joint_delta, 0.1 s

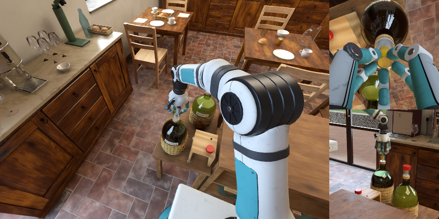R joints -36 31 92 0 56 15, 525 341 403, 0 0 -100, 93 36 0, 25, tips 0 -21 146, 20 -6 146, 12 16 146, -12 16 146, -19 -6 146. Torso joints 719. Camera 14 217 1040, 60 23 -77, 37 -93 0

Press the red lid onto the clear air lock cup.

R500500500500500500504t500498500i502499499m501501500r498503500l497499500
